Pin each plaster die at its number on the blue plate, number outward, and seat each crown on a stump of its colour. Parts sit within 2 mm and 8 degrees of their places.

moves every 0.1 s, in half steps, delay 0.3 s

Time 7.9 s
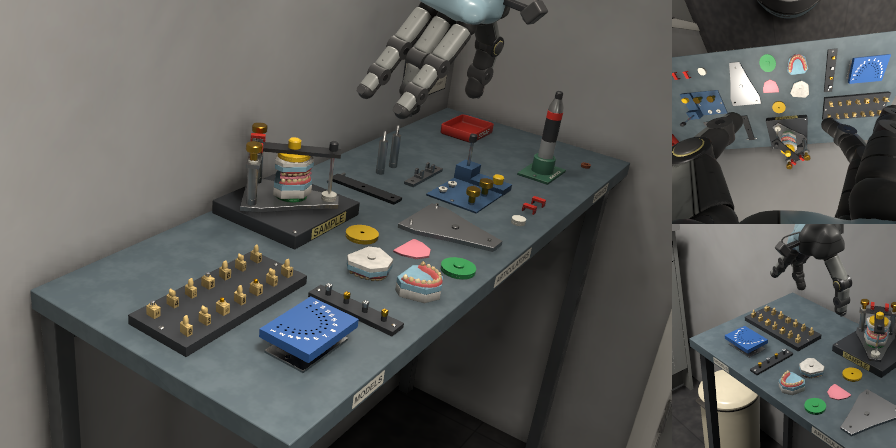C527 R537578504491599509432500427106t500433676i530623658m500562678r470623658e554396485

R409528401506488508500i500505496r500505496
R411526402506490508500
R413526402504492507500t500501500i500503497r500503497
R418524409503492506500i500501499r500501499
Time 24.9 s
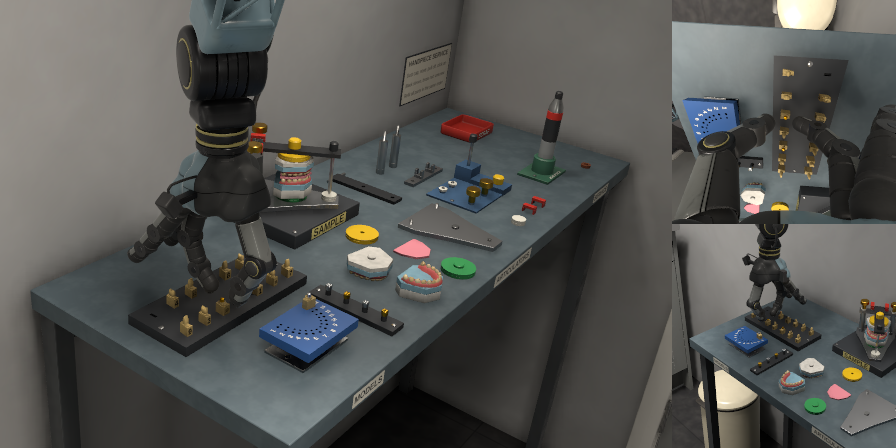C527 R476634467504600499419504558023t500476676i530622660m500522678r470622659e508470413

hold
hold
R503500500t500502500m500499500r500503498
Rt500505500m500496500
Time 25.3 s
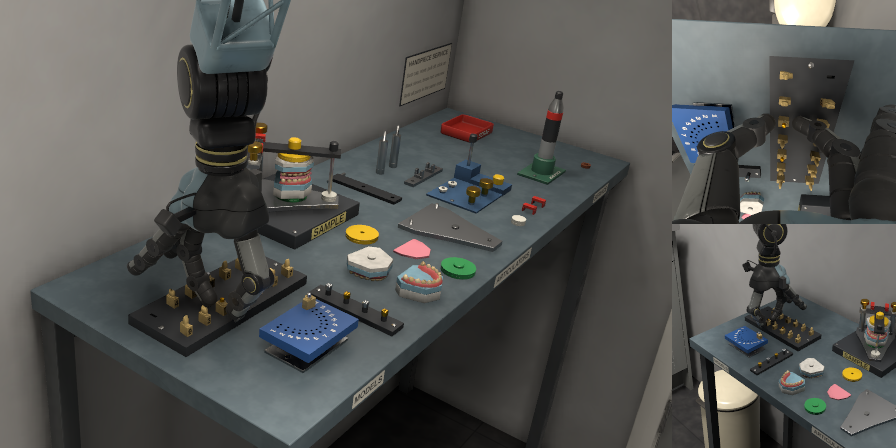C527 R476636467503600499419504558022t500476676i530622660m500521678r470622659e509472413

hold
Rt500505500
Rt500505500m500496500
Rt500505500
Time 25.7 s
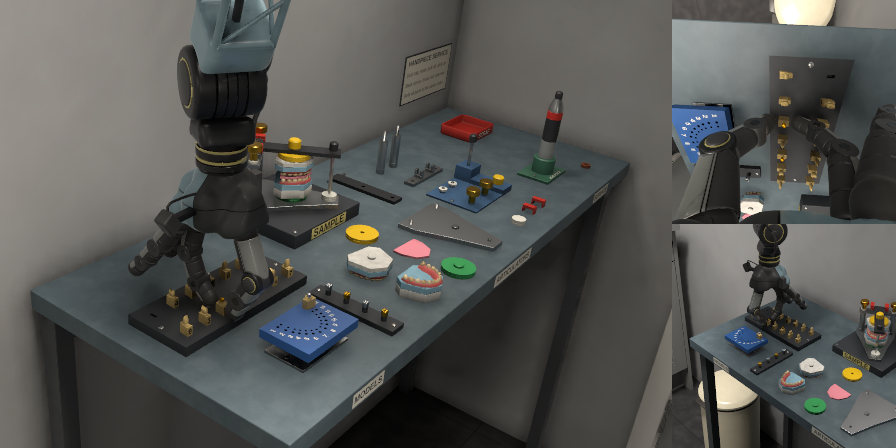C527 R476636467503600499419504558016t500479676i530621660m500518677r470624657e508471413

R500500500t500501500m500499500
Rt500505498i500501499m500492497r500496503
Rt500509496i500497502m500485494r500493506
Rt500511495i500494505m500482492r500492506
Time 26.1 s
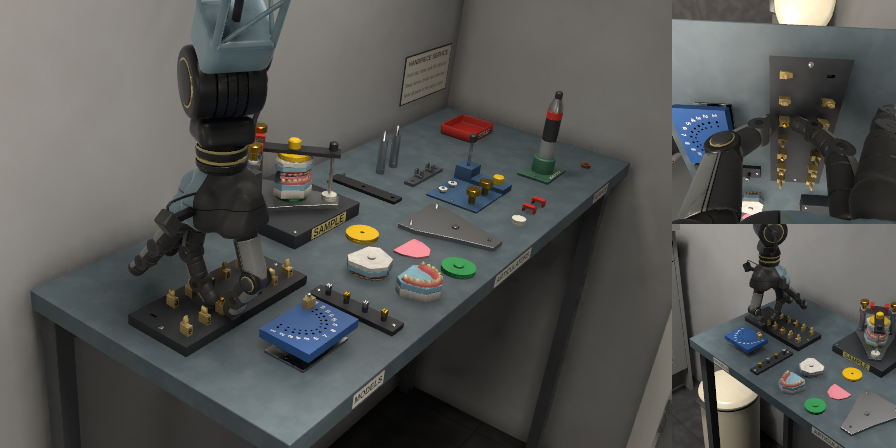C527 R476636467503600499419504558012t500482676i530621660m500517678r470625657e509471413

R500498500t500512495i500493506m500482493r500492506
R500494500i500495504r500492506
R500488500i500495503r500492505
R500486500r500492505
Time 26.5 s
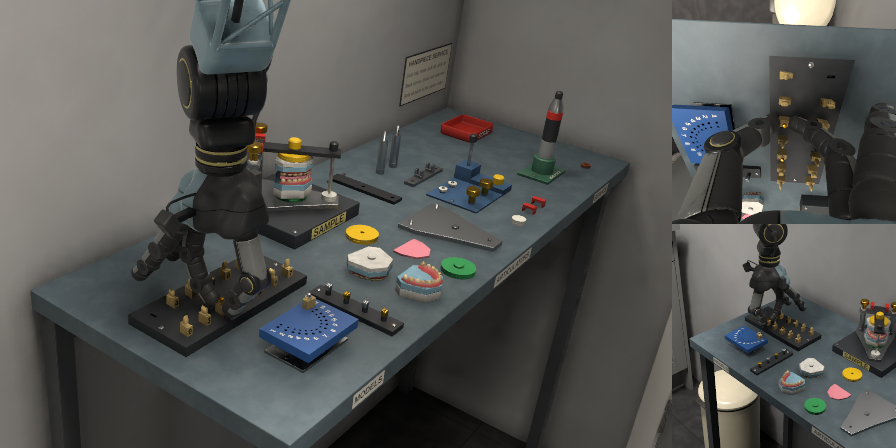C527 R476636467504600499419504558009t500483675i530614666m500516677r470616663e508471413

R501478501500496500500i500497502r500492505
R501462501500484500500r500492505
R504444498500466500500r500492504e503444497
R516436498500446500500r500492504e506428500
